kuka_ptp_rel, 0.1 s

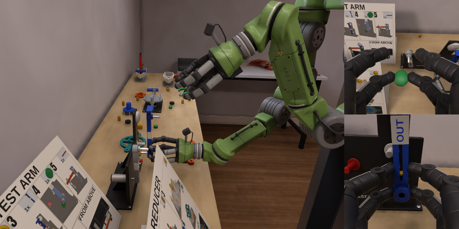R joints -35 -12 43 47 61 43 6, 637 18 897, 100 0 0, 0 -100 6, 11, tips 19 -14 145, 18 14 145, -18 16 145, -18 -17 145. L joints 4 -30 93 88 139 124 -135, 539 217 1194, 79 1 -62, 1 -100 0, 33, tips 18 25 147, 18 -24 147, -18 -16 145, -18 16 145. Torso joints 701. Base. Camera 565 817 1375, 0 -92 -39, -100 -2 3

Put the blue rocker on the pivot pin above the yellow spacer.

R: PTP_REL {A1 0.19, A2 0.56, A3 -0.29, A4 -0.31, A5 -0.12, A6 -0.20, A7 0.22}
R: GRIP(0.0)
L: GRIP(32.8)
